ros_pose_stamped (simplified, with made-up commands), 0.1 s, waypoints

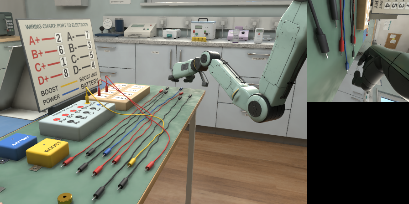R 539 -450 767, 17 -80 -57, 98 19 4, 10, tips 22 36 129, 24 77 131, 8 53 89, -13 48 79. Base. Camera 235 881 1084, 31 -90 -30, -94 -33 1
pose: {position: {x: 0.5389, y: -0.4500, z: 0.7672}, orientation: {x: 0.571, y: 0.676, z: -0.284, w: 0.368}}
gripper: {position: 0.0101}
thumb: {thumb_x: 0.0218, thumb_y: 0.0359, thumb_z: 0.1289}
index: {index_x: 0.0238, index_y: 0.0773, index_z: 0.1307}
middle: {middle_x: 0.0075, middle_y: 0.0528, middle_z: 0.0890}
ring: {ring_x: -0.0133, ring_y: 0.0483, ring_z: 0.0793}
base: {forward: 0.0000, left: 0.0000, turn_left: 0.000}

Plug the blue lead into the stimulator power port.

pose: {position: {x: 0.5380, y: -0.4502, z: 0.7495}, orientation: {x: 0.570, y: 0.675, z: -0.287, w: 0.370}}
gripper: {position: 0.0091}
thumb: {thumb_x: 0.0218, thumb_y: 0.0363, thumb_z: 0.1289}
index: {index_x: 0.0238, index_y: 0.0770, index_z: 0.1306}
middle: {middle_x: 0.0075, middle_y: 0.0525, middle_z: 0.0883}
ring: {ring_x: -0.0133, ring_y: 0.0487, ring_z: 0.0791}
base: {forward: 0.0001, left: 0.0002, turn_left: 0.000}
